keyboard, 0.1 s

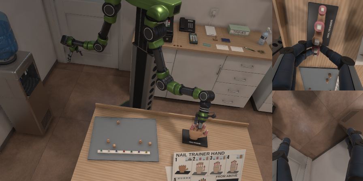R -530 1319 1740, 0 100 0, -72 0 -69, 126, tips 0 -75 146, 12 74 147, -12 74 147. L 486 1155 841, 1 100 7, -12 7 -99, 11, tips 0 13 144, 12 -14 146, -12 -15 147. Base. Camera 2182, 4 71 70, 100 -6 0

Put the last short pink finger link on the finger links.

L> r5 z5 thumb 0 2 0 index 0 -1 0 middle 0 -1 0
